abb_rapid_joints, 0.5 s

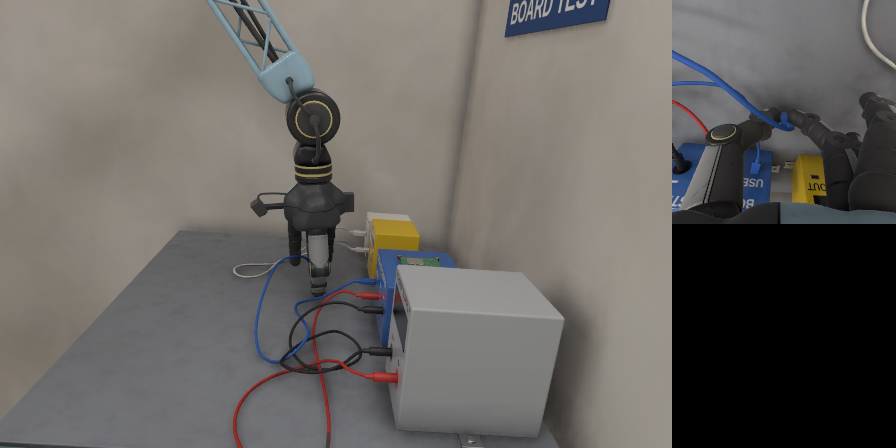R joints -7 69 -19 79 33 32 -91, 856 -61 29, 10 -1 -100, 43 90 3, 4, tips 0 -15 176, 30 101 173, 0 12 178, -30 101 173. Torso joints 686. Camera 413 -744 378, 55 79 -29, 83 -55 7
MoveAbsJ [-7.5,68.7,-18.8,78.9,32.7,31.9,-91.2], vmax, fine, tool0;
g_MoveTo 3.8;
Set_thumb [0.0,-14.9,175.8];
Set_index [30.3,101.4,172.9];
Set_middle [0.0,12.2,178.0];
Set_ring [-30.3,101.3,172.8];
Set_torso [686.1];

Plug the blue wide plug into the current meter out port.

MoveAbsJ [-7.5,68.8,-18.7,78.9,32.6,31.9,-91.1], vmax, fine, tool0;
g_MoveTo 0.0;
Set_thumb [0.0,-10.0,173.8];
Set_index [30.3,101.6,172.7];
Set_middle [0.0,5.0,175.1];
Set_ring [-30.3,101.0,173.4];
